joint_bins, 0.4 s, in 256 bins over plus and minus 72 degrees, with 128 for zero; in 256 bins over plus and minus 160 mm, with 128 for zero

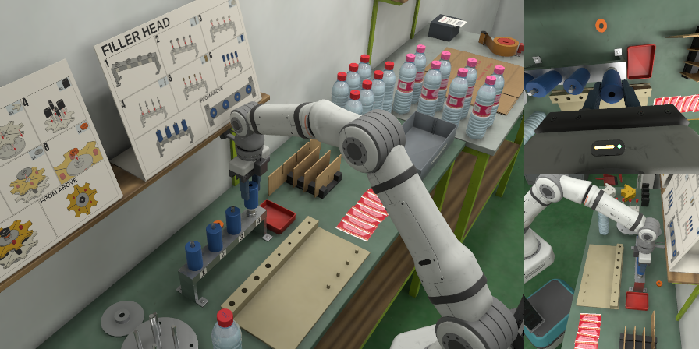R joints 64 40 74 0 65 -11, 342 -575 180, 0 0 -100, -79 -61 0, 37. Torso joints 523. Base. Camera 589 449 1084, -21 -75 -63, -96 27 -1

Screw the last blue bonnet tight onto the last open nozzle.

128 130 130 128 124 128 1 128 128 128 128
